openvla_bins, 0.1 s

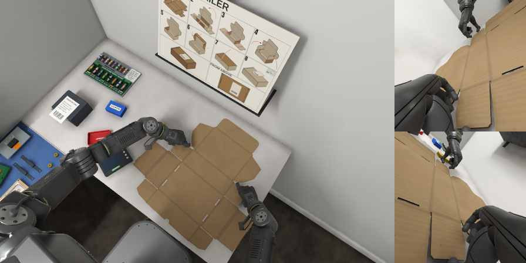R 179 263 1081, -7 20 98, -34 -93 17, 28, tips 12 10 92, 13 65 91, 5 37 62, -8 34 56, -18 33 50. L -75 65 1159, 19 39 90, -97 -9 24, 28, tips 11 -10 92, 13 -65 91, 5 -37 62, -9 -34 56, -17 -33 50. Base. Camera 1112, 0 -37 -93

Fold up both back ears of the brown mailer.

125 123 121 138 124 129 45 128 128 128 128 128 128 128 128 128 128 128 128 128 128 128 130 127 120 125 138 124 79 128 128 128 128 128 128 128 128 128 128 128 128 128 128 128 128 128 128
